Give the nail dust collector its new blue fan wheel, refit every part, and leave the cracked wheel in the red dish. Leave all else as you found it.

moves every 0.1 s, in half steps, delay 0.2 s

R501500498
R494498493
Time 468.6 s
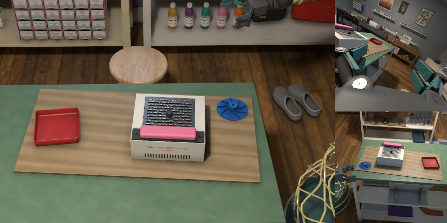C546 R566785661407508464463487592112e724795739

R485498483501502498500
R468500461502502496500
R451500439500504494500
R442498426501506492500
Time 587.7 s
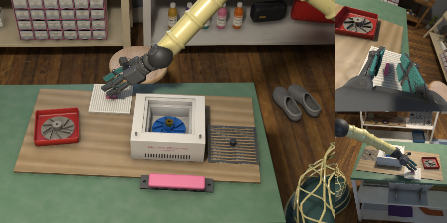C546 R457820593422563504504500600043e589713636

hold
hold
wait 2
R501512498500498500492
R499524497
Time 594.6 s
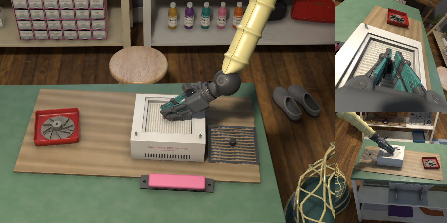C546 R510810550422563503504500600011e607687613

R500508500
hold
hold
R501498498
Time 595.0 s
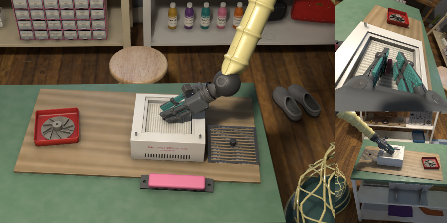C546 R510812550422563503504500600034e607688614

R501488498
R503474499
R512466498
R523466496500500500528
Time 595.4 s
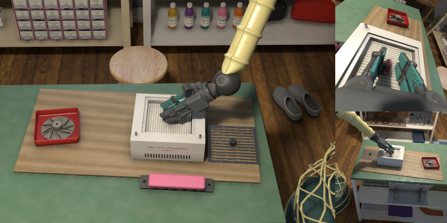C546 R510809550422563503504500600034e608686614

R549476490e534470497
R578486484e538468492
R597498479e535472488
R603508480e530476484
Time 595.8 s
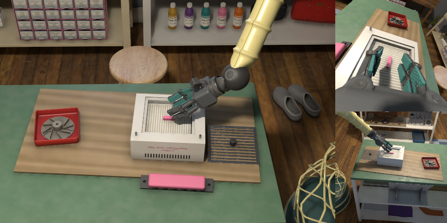C546 R521803548422563503504500600062e616680614

R603516480e526480478
R603522480e521486474
R602530479e515492469
R599538480e505498461
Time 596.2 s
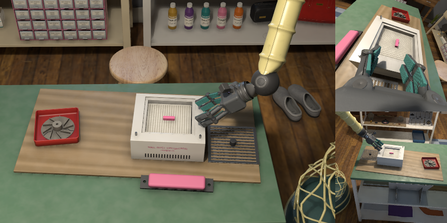C546 R544806544422563503504500600062e622675609

R585548483e490510457
R569554485e480520455
R542550491e477522462
R518534494e479518476
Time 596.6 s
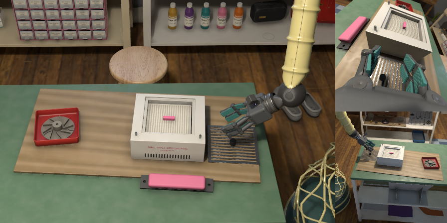C546 R563816540422563503504500600062e620677600

R507518499e487512490
Re496504498
R501500498
hold
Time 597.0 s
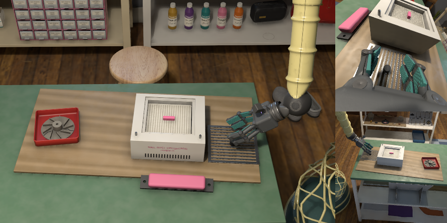C546 R565820539422563503504500600062e617680597

hold
R499500502
hold
hold
hold
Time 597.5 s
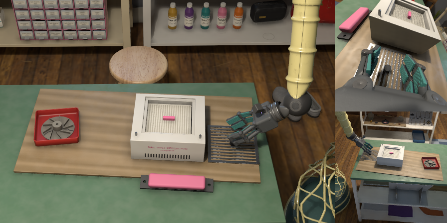C546 R565820539422563503504500600062e617680597

R498512499500500500480
R496524500
R496532500
R500534500e460534503
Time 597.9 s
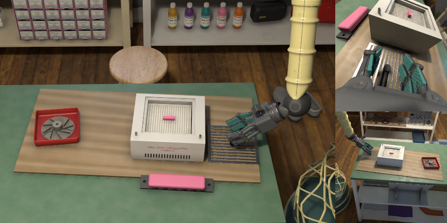C546 R564823539422563503504500600041e615682596

R500524500e458536519
R499514502e468526521
R500506500
hold
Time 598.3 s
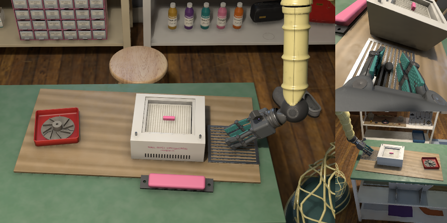C546 R564829540423563503504500600042e607688599

hold
R500500500499500502471
hold
hold
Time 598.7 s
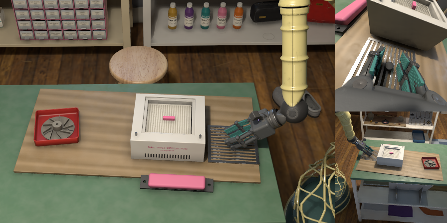C546 R564829539422563503504500600042e606689599

hold
hold
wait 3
R500490500
R500478500
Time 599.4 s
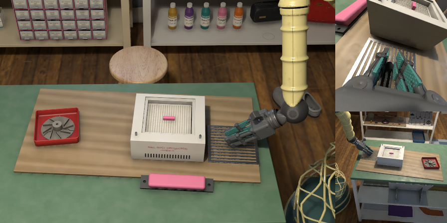C546 R564829539422562503504500600021e606689599

R502456501
R500434500
R497414501e562444545
R493404501e571442548
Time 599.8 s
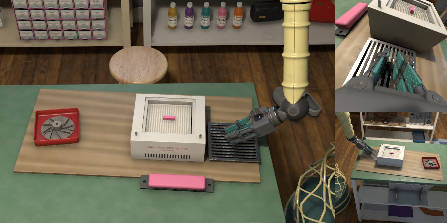C546 R564822539422562503504500600021e612683604

R490410503e565452546
R483428504e547466539
R472456506500500500500e521484528
R458482507e499500519
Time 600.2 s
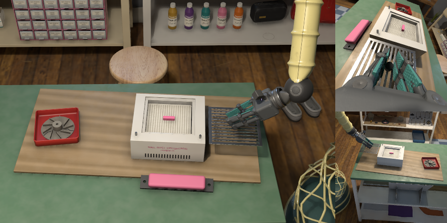C546 R562803540422563503504500600021e626672613

R437496511e482514518
R415498517e474520522
R401498520e469522522
R396498522e466526521
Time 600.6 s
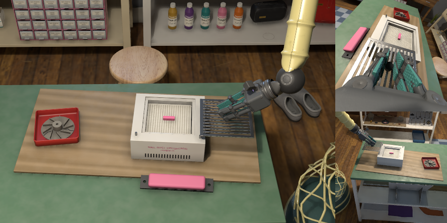C546 R548799543422563503504500600021e623674618

R396496522e466528519
R397496520e465528516
R406498520e468526511
R420500517
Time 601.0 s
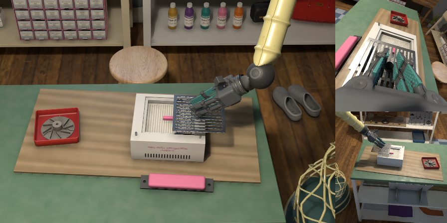C546 R528799547422563503504500600021e615680622

R442508511
R462518508
R480520502
R494518500
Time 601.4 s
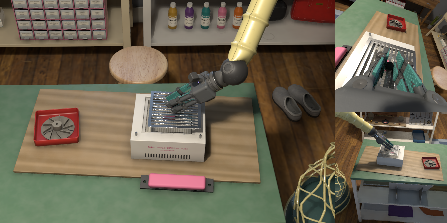C546 R512800550422563503504500600021e609686623

R501510498
hold
hold
hold
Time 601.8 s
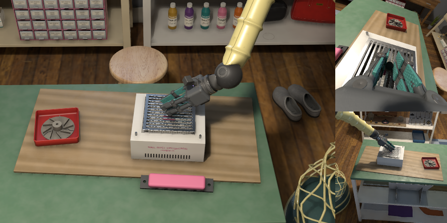C546 R510804550422563503504500600021e607687623

hold
R500498500
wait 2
R504498502504500495500
R506500502508502490500
R503502499
R499506497503500497500
